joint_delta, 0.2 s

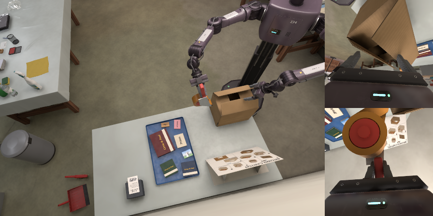R joints 88 45 -78 45 -52 31 68, 763 -321 457, 59 60 -54, -60 78 20, 22. L joints 90 24 -100 81 -51 22 59, 543 -49 315, -5 -57 -82, 100 -8 -1, 110. Torso joints 922. Base. Camera 1377 -203 1492, -36 -28 -89, -43 90 -10

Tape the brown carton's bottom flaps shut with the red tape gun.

R469482499459510528490478 L471494490490521480483500 B500500500
